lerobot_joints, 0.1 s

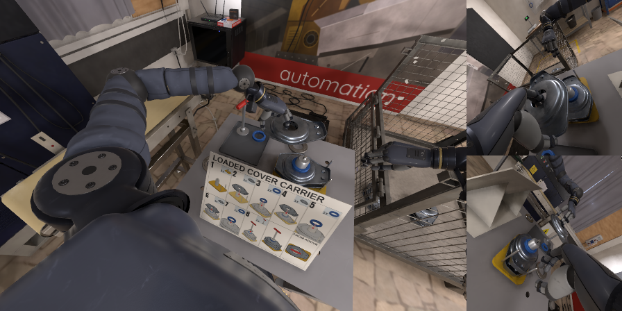R joints 60 21 -33 48 92 -92 -98, 642 -152 885, 16 31 -94, -30 92 25, 22, tips 15 28 124, 24 65 125, 6 65 125, -10 40 66, -21 39 59. L joints 79 61 -83 105 91 -45 -11, 552 196 933, 9 -9 -99, -61 78 -13, 65, tips 14 -8 124, 24 -89 126, 7 -86 125, -10 -43 55, -22 -42 50. Torso joints 654. Base. Head 38 54. Camera 109 45 1356, 46 36 -81, 62 -79 0
{"right_j1.pos": 59.8, "right_j2.pos": 21.3, "right_j3.pos": -32.7, "right_j4.pos": 48.2, "right_j5.pos": 92.1, "right_j6.pos": -92.0, "right_j7.pos": -97.7, "right_grip.pos": 23, "right_thumb_x.pos": 14.8, "right_thumb_y.pos": 28.4, "right_thumb_z.pos": 124.1, "right_index_x.pos": 23.8, "right_index_y.pos": 65.2, "right_index_z.pos": 125.1, "right_middle_x.pos": 5.8, "right_middle_y.pos": 65.5, "right_middle_z.pos": 125.2, "right_ring_x.pos": -9.9, "right_ring_y.pos": 40.2, "right_ring_z.pos": 65.9, "right_little_x.pos": -21.5, "right_little_y.pos": 38.7, "right_little_z.pos": 59.2, "left_j1.pos": 78.9, "left_j2.pos": 61.1, "left_j3.pos": -83.0, "left_j4.pos": 105.3, "left_j5.pos": 90.8, "left_j6.pos": -44.7, "left_j7.pos": -10.9, "left_grip.pos": 68, "left_thumb_x.pos": 14.2, "left_thumb_y.pos": -7.6, "left_thumb_z.pos": 124.4, "left_index_x.pos": 23.7, "left_index_y.pos": -89.1, "left_index_z.pos": 125.7, "left_middle_x.pos": 7.3, "left_middle_y.pos": -86.3, "left_middle_z.pos": 125.4, "left_ring_x.pos": -10.3, "left_ring_y.pos": -43.0, "left_ring_z.pos": 55.5, "left_little_x.pos": -22.0, "left_little_y.pos": -42.0, "left_little_z.pos": 50.5, "t1.pos": 654.2, "forward.pos": 0.0, "left.pos": 0.0, "turn_left.pos": 0.0, "pan.pos": 38.0, "tilt.pos": 54.0}

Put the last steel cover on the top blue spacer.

{"right_j1.pos": 59.8, "right_j2.pos": 21.4, "right_j3.pos": -32.7, "right_j4.pos": 48.6, "right_j5.pos": 92.2, "right_j6.pos": -92.1, "right_j7.pos": -97.4, "right_grip.pos": 23, "right_thumb_x.pos": 15.0, "right_thumb_y.pos": 28.7, "right_thumb_z.pos": 124.1, "right_index_x.pos": 23.8, "right_index_y.pos": 65.3, "right_index_z.pos": 125.1, "right_middle_x.pos": 5.8, "right_middle_y.pos": 65.6, "right_middle_z.pos": 125.2, "right_ring_x.pos": -9.9, "right_ring_y.pos": 40.1, "right_ring_z.pos": 65.9, "right_little_x.pos": -21.2, "right_little_y.pos": 38.7, "right_little_z.pos": 59.2, "left_j1.pos": 77.2, "left_j2.pos": 54.3, "left_j3.pos": -83.5, "left_j4.pos": 99.7, "left_j5.pos": 96.4, "left_j6.pos": -43.7, "left_j7.pos": -21.9, "left_grip.pos": 52, "left_thumb_x.pos": 19.2, "left_thumb_y.pos": -52.6, "left_thumb_z.pos": 113.4, "left_index_x.pos": 23.5, "left_index_y.pos": -66.3, "left_index_z.pos": 123.7, "left_middle_x.pos": 5.4, "left_middle_y.pos": -64.1, "left_middle_z.pos": 120.0, "left_ring_x.pos": -10.7, "left_ring_y.pos": -42.6, "left_ring_z.pos": 55.8, "left_little_x.pos": -21.6, "left_little_y.pos": -42.0, "left_little_z.pos": 50.4, "t1.pos": 652.7, "forward.pos": 0.0, "left.pos": 0.0, "turn_left.pos": 0.0, "pan.pos": 38.0, "tilt.pos": 53.9}
